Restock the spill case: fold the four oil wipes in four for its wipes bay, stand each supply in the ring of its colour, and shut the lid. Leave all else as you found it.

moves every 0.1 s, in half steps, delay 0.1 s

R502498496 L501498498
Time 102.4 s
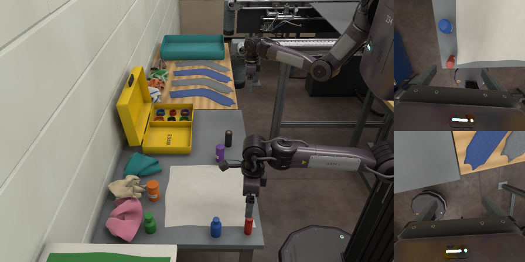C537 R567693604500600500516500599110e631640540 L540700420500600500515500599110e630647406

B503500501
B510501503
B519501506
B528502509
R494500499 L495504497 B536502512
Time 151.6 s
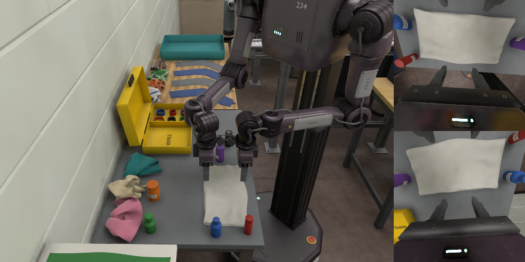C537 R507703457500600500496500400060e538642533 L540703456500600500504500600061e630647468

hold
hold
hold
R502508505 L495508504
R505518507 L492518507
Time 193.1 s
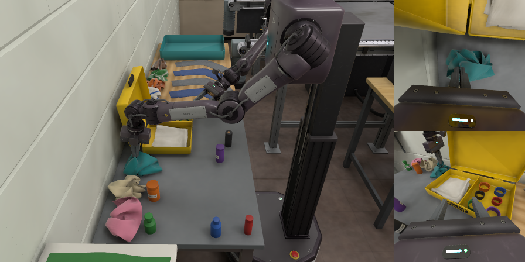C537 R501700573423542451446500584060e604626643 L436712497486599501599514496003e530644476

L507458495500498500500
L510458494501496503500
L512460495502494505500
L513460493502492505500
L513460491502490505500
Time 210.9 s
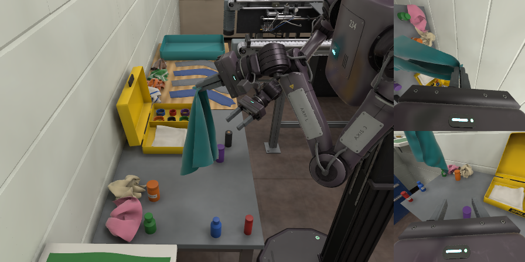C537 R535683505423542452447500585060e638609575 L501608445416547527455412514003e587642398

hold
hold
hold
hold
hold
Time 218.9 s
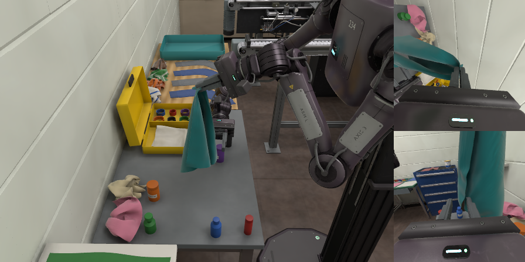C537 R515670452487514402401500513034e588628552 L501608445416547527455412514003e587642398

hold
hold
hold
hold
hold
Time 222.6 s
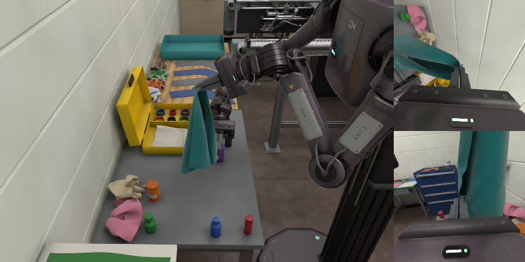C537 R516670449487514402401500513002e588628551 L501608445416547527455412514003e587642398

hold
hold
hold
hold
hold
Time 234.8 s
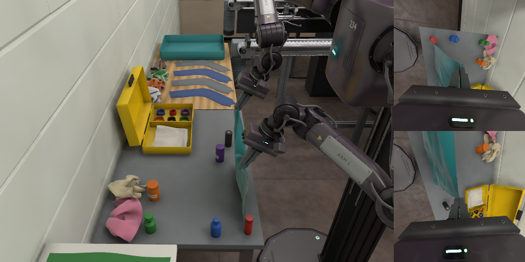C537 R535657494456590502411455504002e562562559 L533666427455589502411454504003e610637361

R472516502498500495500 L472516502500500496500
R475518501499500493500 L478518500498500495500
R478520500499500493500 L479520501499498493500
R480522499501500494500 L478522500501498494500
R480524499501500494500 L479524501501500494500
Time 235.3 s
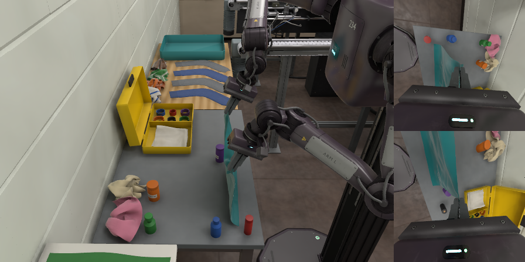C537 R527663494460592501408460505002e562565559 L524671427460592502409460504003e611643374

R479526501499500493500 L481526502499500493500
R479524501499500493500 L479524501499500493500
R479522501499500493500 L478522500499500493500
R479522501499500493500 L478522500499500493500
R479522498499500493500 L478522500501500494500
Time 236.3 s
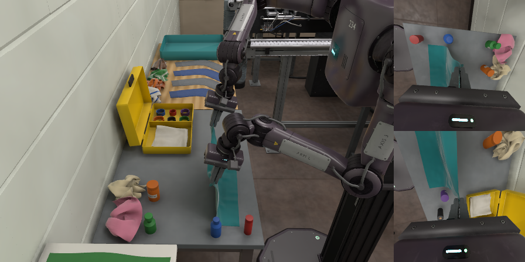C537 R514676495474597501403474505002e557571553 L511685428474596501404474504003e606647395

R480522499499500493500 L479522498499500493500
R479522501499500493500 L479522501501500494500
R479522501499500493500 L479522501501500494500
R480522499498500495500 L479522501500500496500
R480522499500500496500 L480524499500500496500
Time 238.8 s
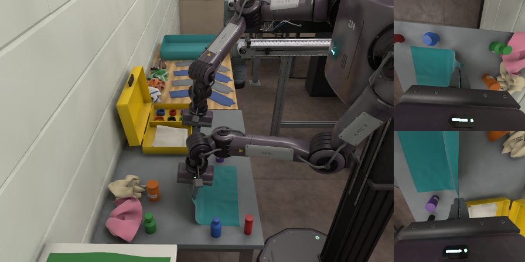C537 R497694495490599500401490505002e550582537 L495703429489599501401489505003e588641410

R524510497500500509500 L518508496500498509500
R529512497501500512500 L522508496500500509500
R530514498501500512500 L521508498499500511500
R531514496502500510500e504504509 L520510497499500511500
R530516498500500509500e504504509 L520510497500500509500
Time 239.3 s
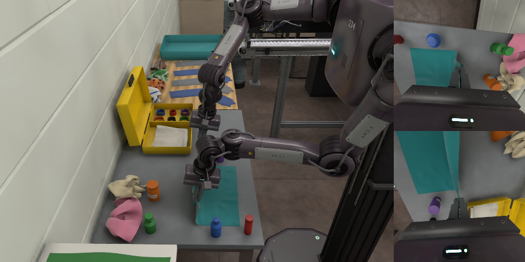C537 R503697494482598501402481504002e552584542 L499705428482598500402481504003e596644410

R529514497500498509500 L520508497500500509500
R530516499501500507500 L521508499500500509500
R530516499500500509500 L521510499501500507500
R530516498500500509500 L521508499501500507500
R530516498501500507500 L521508498500498509500
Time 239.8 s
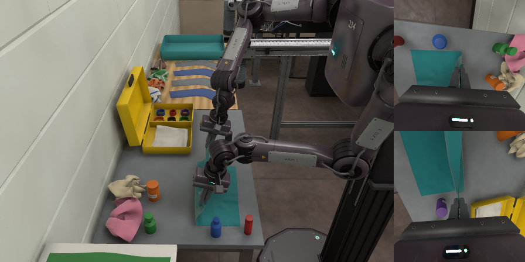C537 R511702494473596501404473504002e554585545 L504708427474596501404474504003e605646409

R530516498500500509500e509518509 L519508498500498509500
R528516498500500509500e515528514 L519510498500500509500
R528518498500500509500e514528512 L521510499502500510500
R528518498500500509500 L521510499502500510500
R528518498502500510500 L521512498500500509500
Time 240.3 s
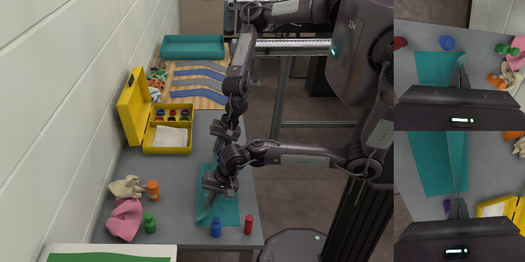C537 R519707494466594501406466504002e557591548 L509710427466594501406466503003e615647410

R526518498502500510500e512524506 L520514497500500509500
R527520496500500509500e519530512 L520514497500500509500e526498498
R526520498499500511500e516528508 L521514498500500509500e527498496
R525520499501500512500e516526508 L521514499502500510500
R525520499502500510500e517528506 L519514498502500510500
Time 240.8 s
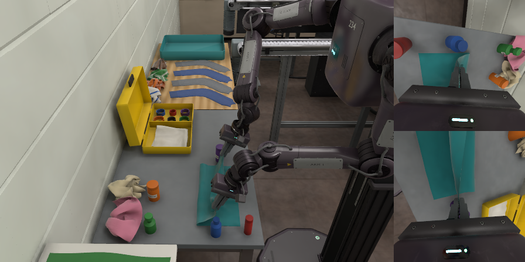C537 R525713493458591502409458504002e560597551 L514714427458591501409458504003e623646410

R526522498500500509500e514526503 L521516499500500509500
R524522497500498509500e513524502 L521518498500500509500
R523522498500498509500e515526501 L521518498500500509500
R523522498500500509500e517526502 L520518497500500509500
R521520498500500509500e513522497 L519518498501500507500
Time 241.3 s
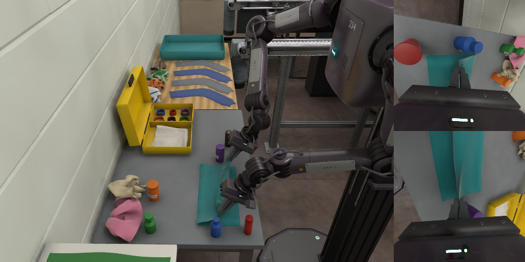C537 R532719493450587502413450503002e565605552 L519719427450587501413450503003e631645410

R519518498501500507500e507518495 L517516497501500507500
R514512498500500504500e506514496 L513512497
R510508498e507512499 L508508497501500503500
R505502498501500503500e504506500
R503500499
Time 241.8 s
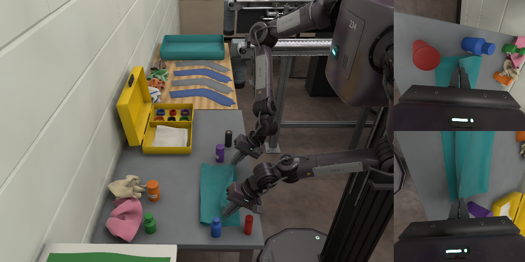C537 R536724493446584502416446503002e568609551 L523723427446584502416446503003e635644409

R503500499500500500500 L503500499
hold
R503498499
L503498499500500500510
L503498499499500497506
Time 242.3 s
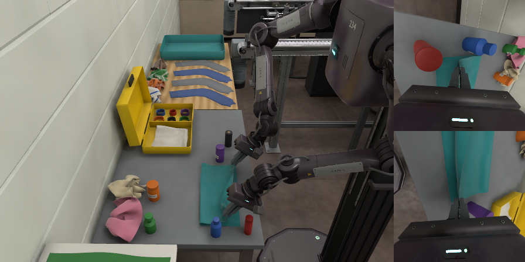C537 R536724493446584502416446503002e568610551 L523724427446584502416446503003e635644409

L503496499501500494517
L503496499501502489500
L504494497500502487524
L504494497498500486500
L504496500498500486530
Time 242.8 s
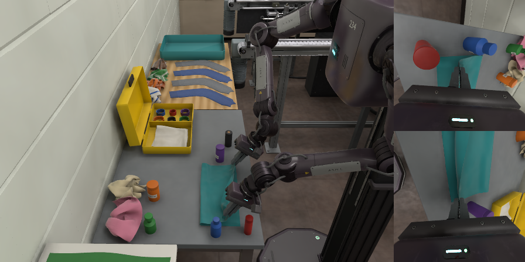C537 R536724493446584502416446503002e568610551 L523723427451587502413451504003e633645410

L506498501500500487500
L505498498500500487526
L506498496500500487500
L505496498499500488500
L505498498500500491500
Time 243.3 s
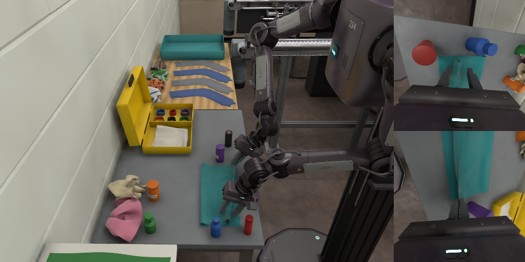C537 R536724493446584502416446503002e568610551 L524722427464593502407464504038e629646410

L505500498501500494500
hold
L501498498500500500503
hold
hold
hold
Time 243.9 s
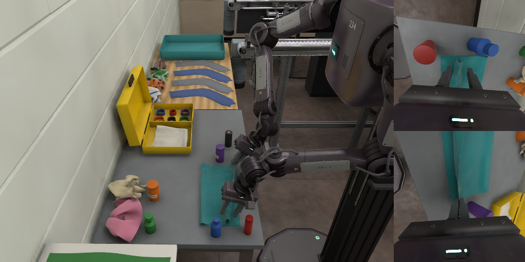C537 R536724493446584502416446503002e568610551 L525722426469595502405469504038e627646410

hold
hold
L503500499
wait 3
R503496499500500500510 L503496499499500497500
R505496498501500498524 L503492499498500495497
R507492499500500496500 L500488500500498491500
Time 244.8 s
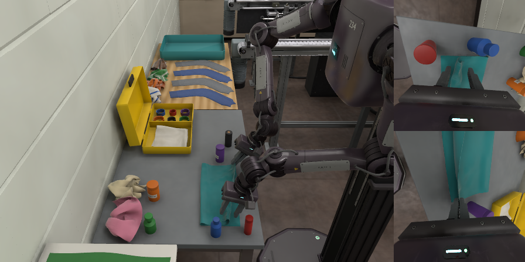C537 R536724493446584502416446503002e568610551 L525722426470595501405470504041e627646410

R507488499499500493500 L500488500499498488500
R505480496498500486500 L495486504499500488500
R504474493498500481500 L490484506499500488493
R501470494499500479500 L486484506499500488500
R501474494499500479500 L486488506499500488497
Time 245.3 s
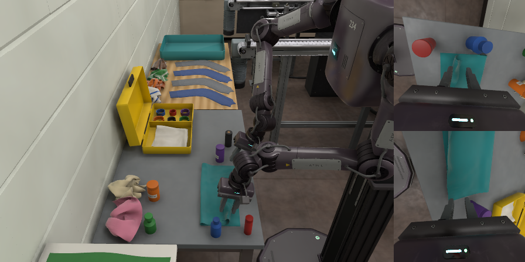C537 R537720492455589502411455504026e570608556 L524719428479598500402479504031e620647408

R495484493500500482500 L484492505501500489500
R490494493500500482496 L483496503500500491497
R480500490499500484500 L482500504499500493500
R471502490500500487494 L480502503501500494500
R462502487500500487500 L479502502501500494500
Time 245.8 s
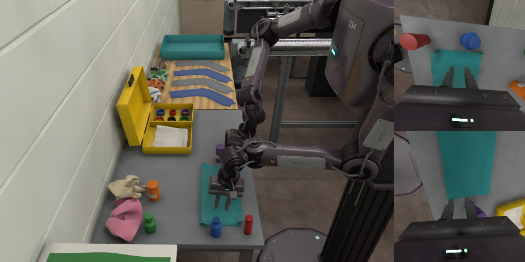C537 R535716491471596501404471504026e570609555 L518717429488599500401488504025e610647409

R455502486500500487500 L479502502500500496495
R451502486500500487500e469498455 L479504502500500496500
R448504487500500487496 L479506501500500496497
R450506488500500487500 L481506502500500496500
R454506490500500487500 L483506503500500496497
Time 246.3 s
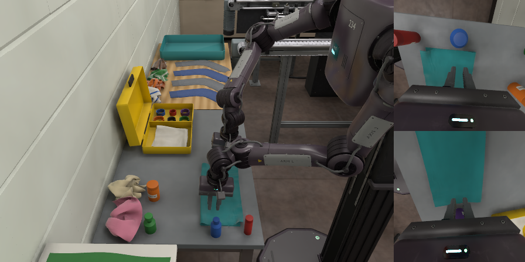C537 R522718488484599501401484504016e563609544 L512719430494600500400494504017e600645411

R460506491500500487500 L486506502500500496500e467494499
R469506491499500488496 L488508501500500496500e471494496
R480508494499500488500 L495510497500500496500e475492501
R490512497499500488500 L498510499500500496500e479492502
R498518499 L502514501e484494501
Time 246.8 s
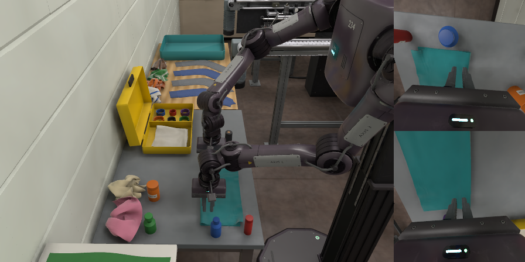C537 R511720485497600500400497504012e557610530 L508722431499600500400499504014e593643412

R503524499501500498500 L503518499500500500497e487496500
R503522499 L503516499
R503516499 L503512499
R502508501 L503506499
hold
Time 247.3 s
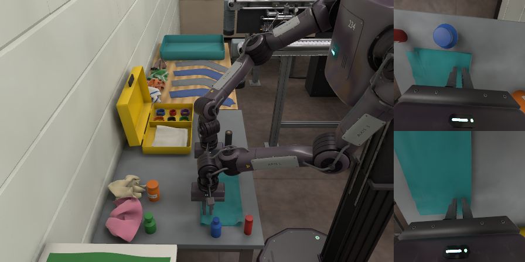C537 R511726485500600500400500504012e557613524 L508726431500600500400500504011e591643412

hold
hold
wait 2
R503480499500500500503 L503480499500506500503
R503460499500498500507 L504460500500514500508
R504446502500496500500 L507446499500520500500
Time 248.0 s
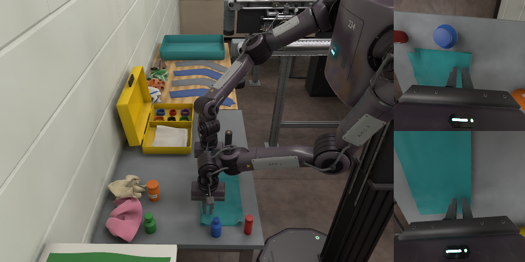C537 R510724485500600500400500504012e557612525 L508724431500600500400500507011e592643411

R504442502500496500511 L509442500500524500511
R503452499500494500500 L510454498500528500500
R503468499500490500500 L513470497501532498503
R504480497500488500503 L514480498501534498500
R505482496500486500506 L517482497500534500504
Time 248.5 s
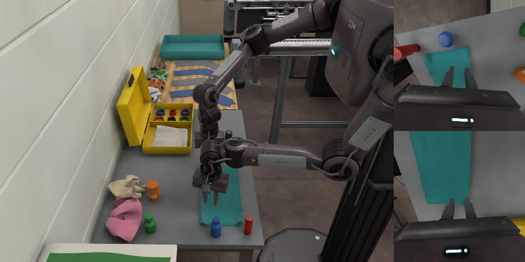C537 R511712485500600500400500497026e556607532 L510712431500600500406500533025e596645407

R507484495500486500500 L521482499500532500500
R509484496500488500503 L525484499500532500503
R510484494500488500500 L527486500500534500500
R508486493500486500503 L527488500500534500503
R509490491500486500500 L527490500500534500500
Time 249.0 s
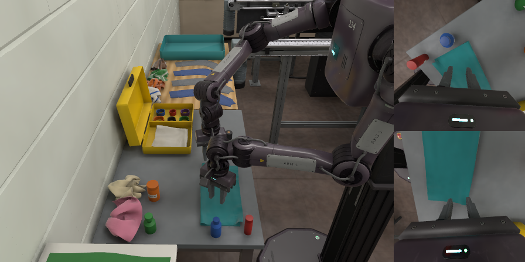C537 R512708484500600500401500484035e555604534 L516708431500600500421500562035e602646403

R509490491500488500503 L528492498500534500503
R510490489500488500500e492488494 L528490498500534500500
R509492491500488500503 L528492498500534500503
R510492489500486500500 L528494498501534498500
R510492489500486500504 L527492500501532498503
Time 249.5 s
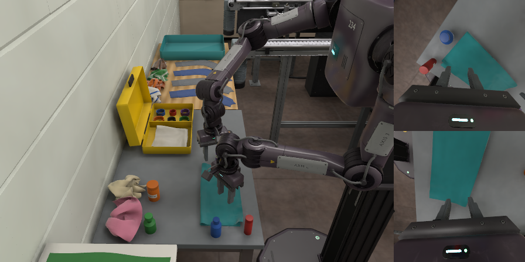C537 R514706481500600500404500472041e554602534 L523706430500600500446500584041e609647401

R507494490500488500500 L526494502500532500500
R507494490500488500500 L523494503500534500500
R507494490500486500500 L521496502500534500500
R507494490500486500504 L519494503500534500504
R507494490500486500500 L520496506500534500500
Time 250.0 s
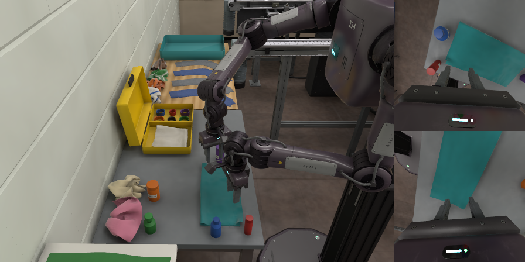C537 R516704478500600500408500460049e553601533 L529704431500600500476500597048e614648399

R507494490500486500500 L520496508500534500500
R507496490500486500500 L520496510500534500500
R507496490500486500503 L519494512500534500504
R505496489500486500500 L520496514500532500500
R505496489500486500500 L519496516500532500500
